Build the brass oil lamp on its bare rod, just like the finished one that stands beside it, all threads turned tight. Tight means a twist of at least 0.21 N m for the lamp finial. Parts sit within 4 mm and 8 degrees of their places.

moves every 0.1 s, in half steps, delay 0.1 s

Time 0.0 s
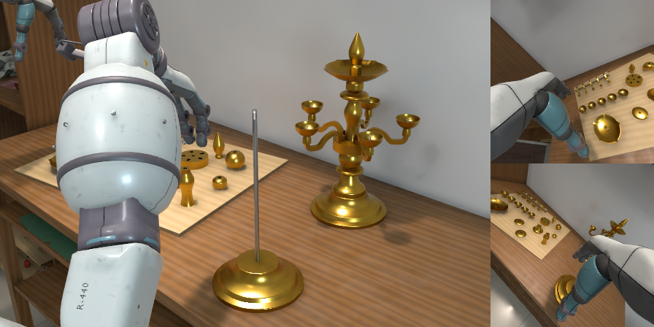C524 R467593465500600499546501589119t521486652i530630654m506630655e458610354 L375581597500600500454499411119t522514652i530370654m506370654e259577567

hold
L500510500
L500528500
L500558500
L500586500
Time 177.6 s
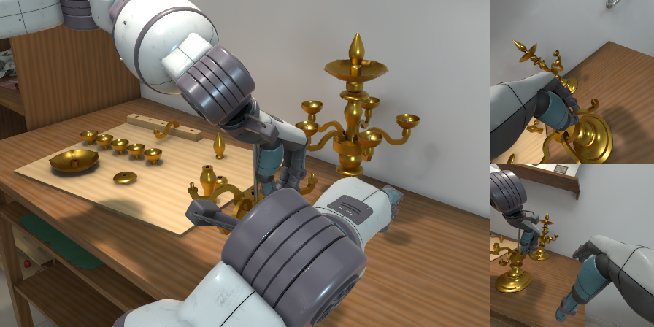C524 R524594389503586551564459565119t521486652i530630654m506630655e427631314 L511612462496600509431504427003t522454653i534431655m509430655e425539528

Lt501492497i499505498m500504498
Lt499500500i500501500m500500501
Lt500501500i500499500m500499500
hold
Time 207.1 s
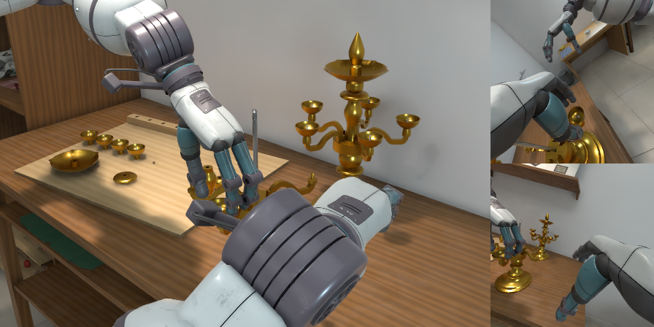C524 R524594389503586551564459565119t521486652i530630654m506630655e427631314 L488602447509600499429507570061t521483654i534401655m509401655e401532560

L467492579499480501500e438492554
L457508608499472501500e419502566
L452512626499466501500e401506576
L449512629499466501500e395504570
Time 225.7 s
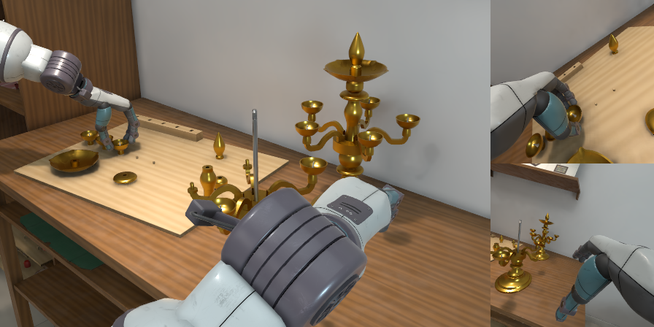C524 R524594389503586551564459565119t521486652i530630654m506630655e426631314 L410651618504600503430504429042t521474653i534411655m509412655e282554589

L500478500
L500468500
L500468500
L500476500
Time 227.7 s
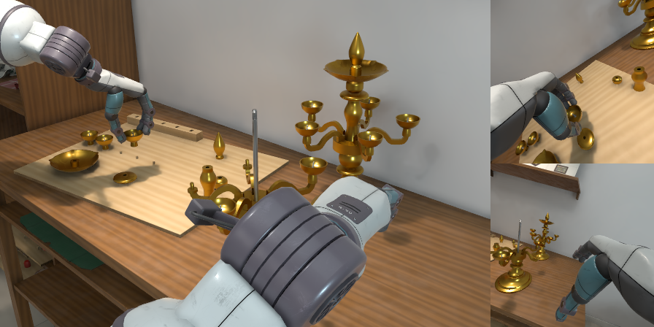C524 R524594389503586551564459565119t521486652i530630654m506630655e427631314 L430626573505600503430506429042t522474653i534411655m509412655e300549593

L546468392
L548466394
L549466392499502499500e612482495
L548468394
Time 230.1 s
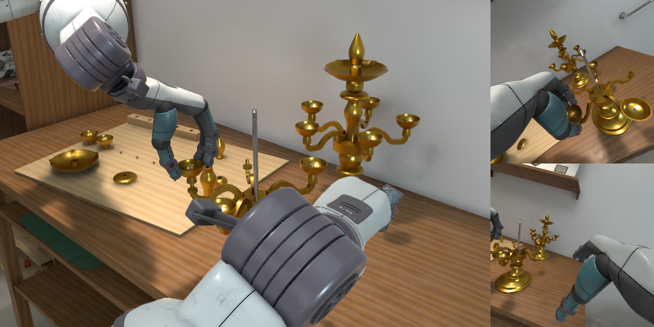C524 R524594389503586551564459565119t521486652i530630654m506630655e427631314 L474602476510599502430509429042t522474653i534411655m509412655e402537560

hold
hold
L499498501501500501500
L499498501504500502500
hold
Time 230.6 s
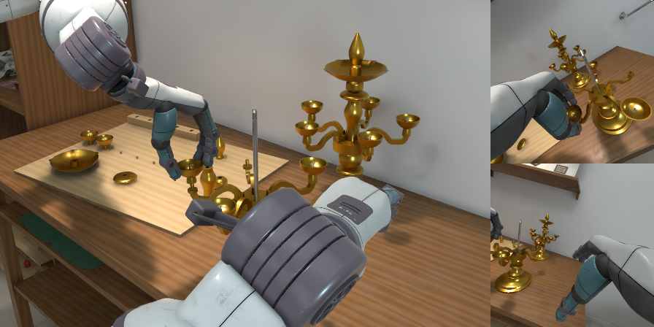C524 R524594389503586551564459565119t521486652i530630654m506630655e427631314 L473602476510599502430509429042t522474653i534411655m509412655e402537560

hold
L501504501
L501508501
L500510500t502489499m499506499
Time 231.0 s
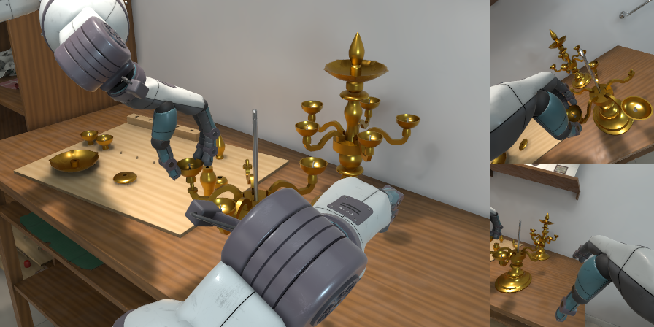C524 R524594389503586551564459565119t521486652i530630654m506630655e427631314 L473602476510599504430510429042t522474653i534411655m509412655e402536559

L500508500
L500506500
hold
hold
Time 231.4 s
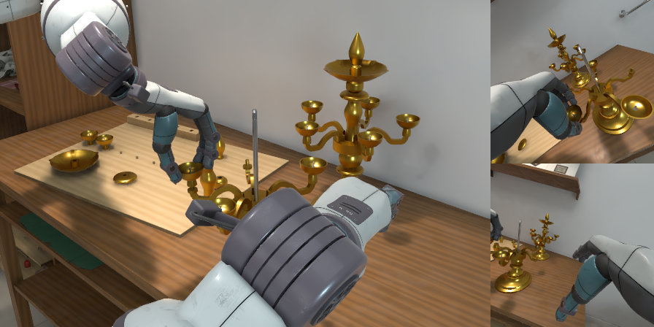C524 R524594389503586551564459565119t521486652i530630654m506630655e427631314 L473604477510599504430509429042t523474654i534411655m509413655e403537559

hold
L500502500
L500506500500500503500
L501510501t500488498
L503510500t500491498i499505499m500504499
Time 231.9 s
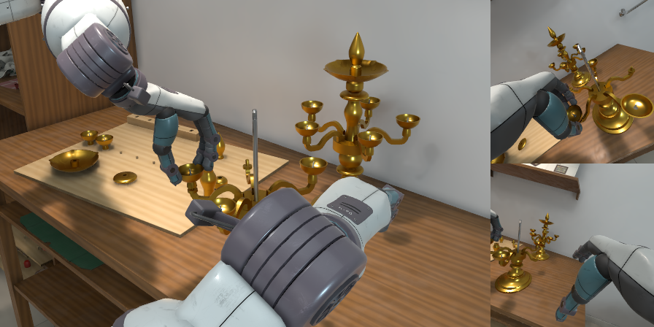C524 R524594389503586551564459565119t521486652i530630654m506630655e427631314 L473605477509600504430509430042t523474654i534411655m509413655e403538559

Lt500497500i500502500m500501500
Lt500501500i500499500m500499500
hold
Lt500501500i500499500m500499500
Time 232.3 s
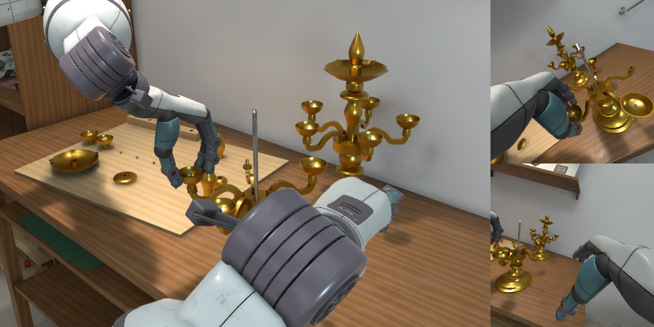C524 R524594389503586551564459565119t521486652i530630654m506630655e427631314 L474606477508600504430509429043t522475654i534411655m509412655e403539559

Lt500501500i500499500m500499500
Lt501503500i500497500m500497500
Lt500507500i500494500m500493500
Lt500508500i500492500m500491500
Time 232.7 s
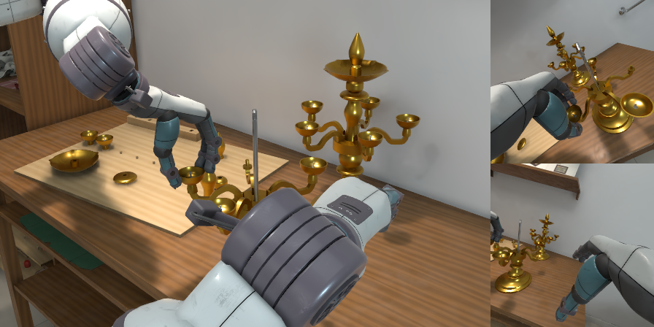C524 R524594389503586551564459565119t521486652i530630654m506630655e427631314 L474606477508600504430509429048t523477654i534408655m509410655e403539559

Lt499505499m500493499
hold
Lt499500500
hold
Lt500499500i500500499
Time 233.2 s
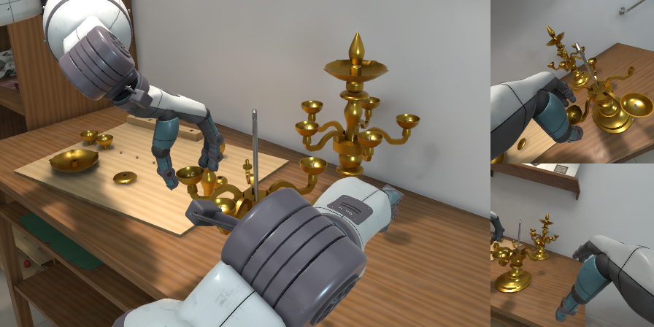C524 R524594389503586551564459565119t521486652i530630654m506630655e427631314 L474606477508600504430509429061t521483653i534401655m509401654e403539559

Lt500499500
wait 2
L499486501i500500501
L498472504t500501500i500499501m500499500e494478503
L491468520e481472512
L481482538
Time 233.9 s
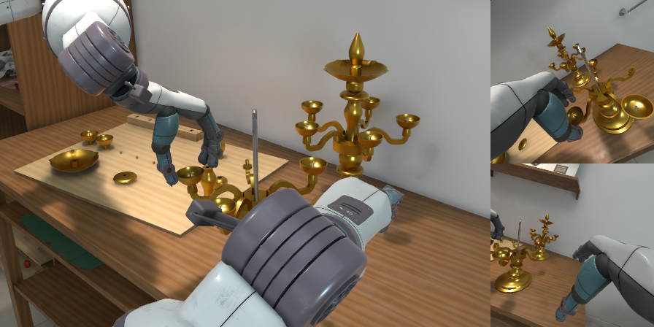C524 R524594389503586551564459565119t521486652i530630654m506630655e427631314 L474603477509600504430509429061t521482653i534401655m509401654e402537559

L466500569499498501500
L453518595500496503500e419512569
L444526615e396512580
L441526618500496500500e384514581
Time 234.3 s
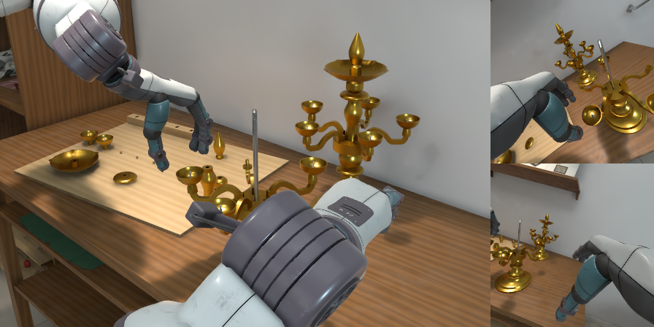C524 R524594389503586551564459565119t521486652i530630654m506630655e426631314 L467602489508600504431508429062t521483653i534400655m509401654e391536569

L439528619499496501500e374518576
L439528619500494503500e373516567
L439528619e367516558
L439530619500496503500e365518549
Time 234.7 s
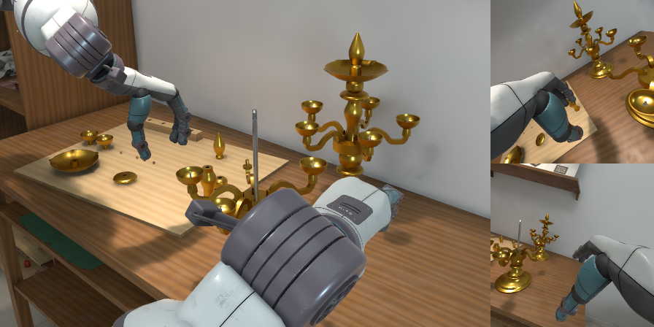C524 R524594389503586551564459565119t521486652i530630654m506630655e427631314 L455608513507600504432507427062t521483653i534400655m509401654e367539584

L442528619500496500500e362518541
L441528620500494500500e359518532
L439528619e358518522
L439528619500496503500e364514514
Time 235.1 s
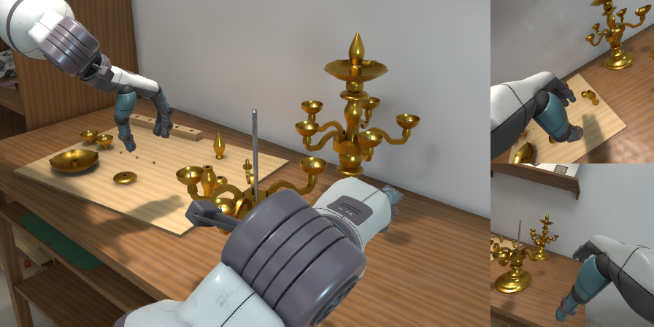C524 R524594389503586551564459565119t521486652i530630654m506630655e427631314 L443614537506600503435507425062t521483653i534400655m509401654e339543593

L439532619500496503500e370520506
L442528619500494500500e374520499
L442526619500494500500e377516493
L439528619e384516486
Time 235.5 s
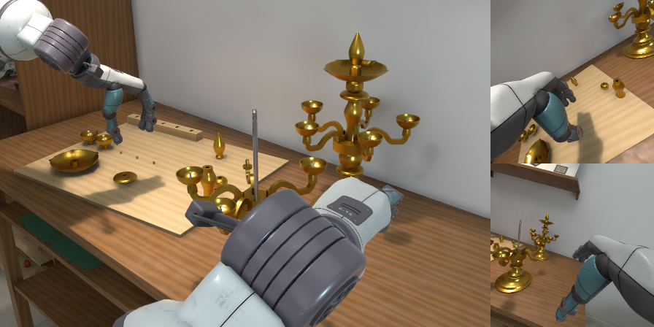C524 R524594389503586551564459565119t521486652i530630654m506630655e426631314 L431619561505600503437506423062t521483653i534400655m509401654e311546594

L441526620501496501500e393516484
L439528619501496501500e401512481
L442528619500496500500e413510478
L442528619500496500500e423512477
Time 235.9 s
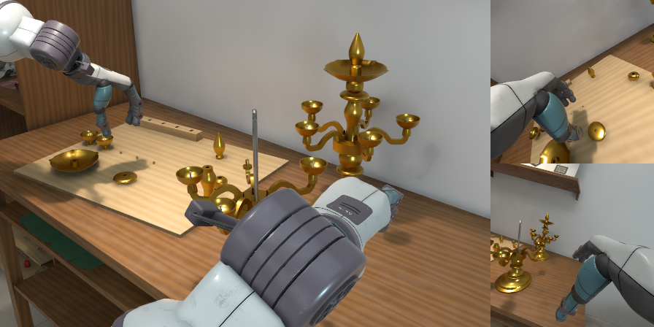C524 R524594389503586551564459565119t521486652i530630654m506630655e426631314 L418625584504600503439505421062t521483653i534400655m509401654e290549591

L441528620501494501500e434506480
L439528619
L442528616500496500500
L445530608500496500500
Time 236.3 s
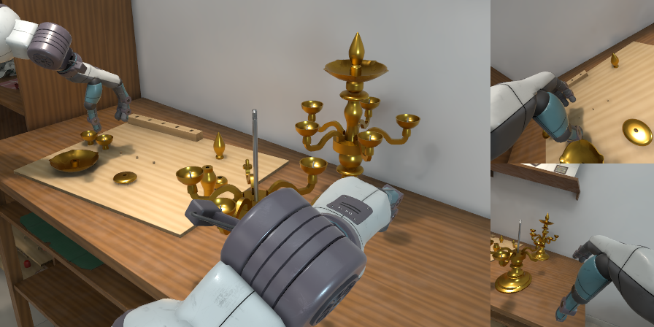C524 R524594389503586551564459565119t521486652i530630654m506630655e426631314 L406631608503600503441504419062t521483653i534400655m509400654e276551587

L459544584500496500500
L472558555
L487558527
L497544508
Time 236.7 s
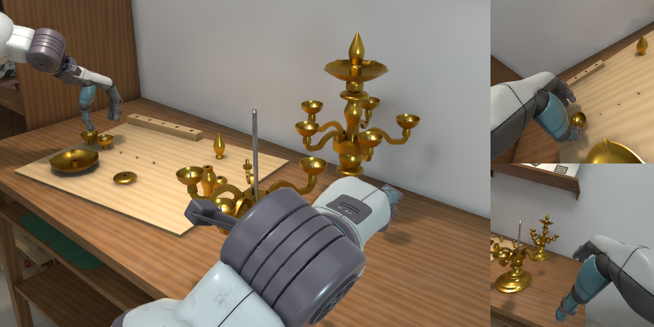C524 R524594389503586551564459565119t521486652i530630654m506630655e427631314 L397639626502600502443503418062t521483653i534400655m509400654e271552585

L501522499
hold
hold
hold
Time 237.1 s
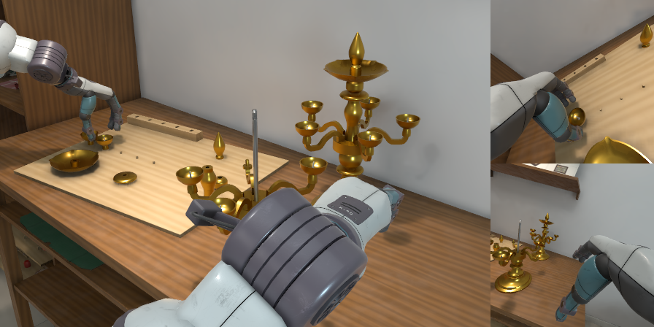C524 R524594389503586551564459565119t521486652i530630654m506630655e427631314 L397645627502600503443504418062t521483653i534400655m509400654e272553585

hold
L501512499t500496500i500504500m500503500
L501522499t500498500i500501500m500501500
L501528499t500494500i500503500m500502500
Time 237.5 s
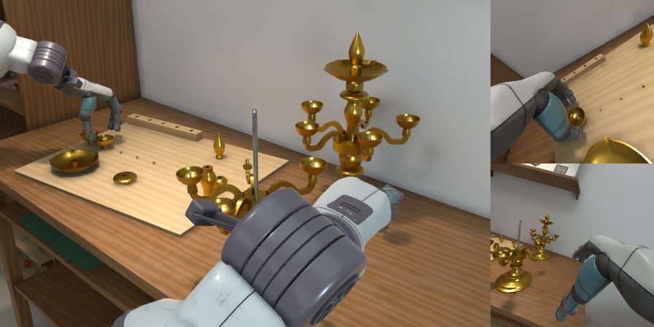C524 R524594389503586551564459565119t521486652i530630654m506630655e427631314 L397647627502600503443504418059t522481653i534402655m509402654e273553585

L501522501500498500500t500498500i500502500m500502500
L501514501m500501500
Lt500495499i500505499m500504499
Lt500501500i500501500m500501500
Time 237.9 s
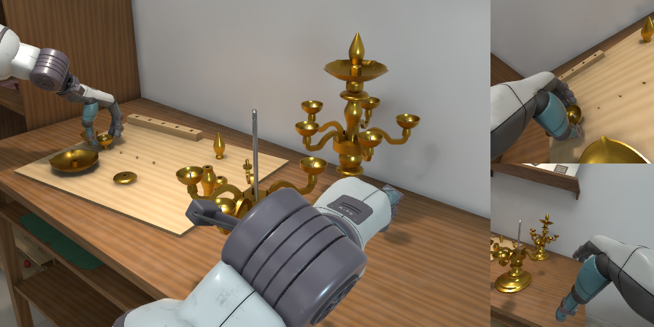C524 R524594389503586551564459565119t521486652i530630654m506630655e427631314 L397650627502600503444504417054t522479653i534404655m509403654e275553586

Lt499500500i500502500
Lt500498500i500504500m500503501
Lt500496500i500506500m500504500
Lt500496500i500506500m500505500
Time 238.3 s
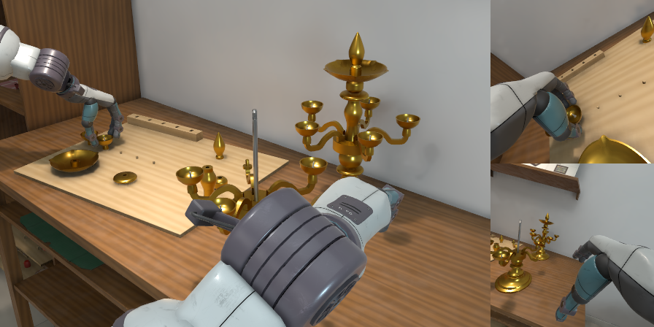C524 R524594389503586551564459565119t521486652i530630654m506630655e427631314 L397650627502600503444504417049t521477653i534409655m509406655e275554586

Lt500501500i500505500m500505500
Li500500499m500505500
Li500499500m500505500
Lt500498500i500501500m501500500
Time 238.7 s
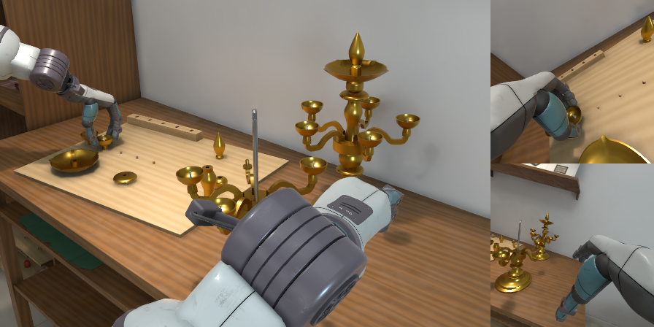C524 R524594389503586551564459565119t521486652i530630654m506630655e427631314 L397650627502600503444504417045t521477653i534412654m509412655e275554586

Lt500493499i499504500m500501499
Lt500489499i499507499m500502499
Lt501488499i499506499m500505499
Lt501490499m500505499
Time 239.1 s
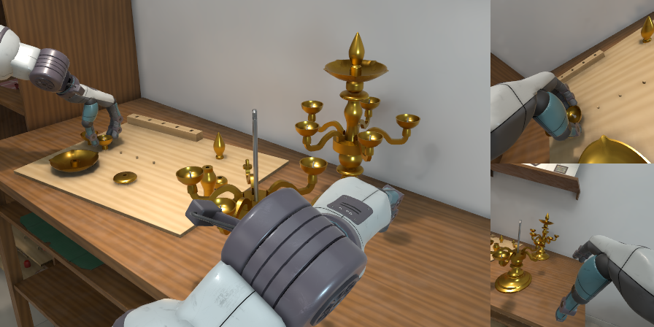C524 R524594389503586551564459565119t521486652i530630654m506630655e427631314 L397650627502600503444504417042t521475653i534413655m509411654e275554586

L500498500t501489499i500507499m500506499
L500490500t501490498
L500478500
L500468500t501493499i499505499m500504499
